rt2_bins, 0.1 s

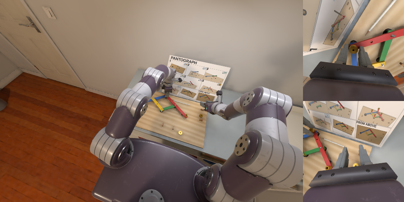R 548 -175 123, 61 35 -71, 49 -87 0, 34. L 589 99 57, 0 0 -100, -92 -40 0, 33. Base. Head 19 57. Camera 10 22 840, 51 18 -84, 33 -95 0

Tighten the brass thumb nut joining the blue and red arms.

0 128 128 128 128 128 128 163 129 128 128 128 128 164 165 128 128 128 128 128
